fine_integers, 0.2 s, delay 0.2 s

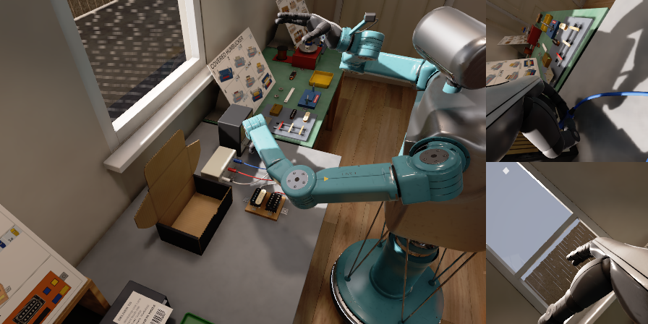R 523 62 1296, 53 84 12, 83 -54 16, 96, tips 15 -12 123, 21 106 124, 4 106 125. L 648 42 811, 31 4 -95, -11 99 0, 2, tips 17 -34 106, 19 -58 108, 7 -44 66. Base. Camera 230 875 1619, 35 -64 -69, -88 -47 -2
52326,6178,129635,-14609,-9718,-18045,9600,1500,-1199,12308,2123,10562,12426,403,10632,12533,64771,4210,81145,-1487,28202,272,200,1745,-3384,10614,1884,-5755,10762,662,-4414,6627,0,0,0

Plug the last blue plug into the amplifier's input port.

52325,6177,129635,-14609,-9719,-18045,9600,1500,-1198,12309,2123,10560,12426,403,10630,12534,65899,4314,81231,-1489,28204,272,0,1832,-4180,10262,2019,-4805,10228,663,-4482,6306,1,0,0
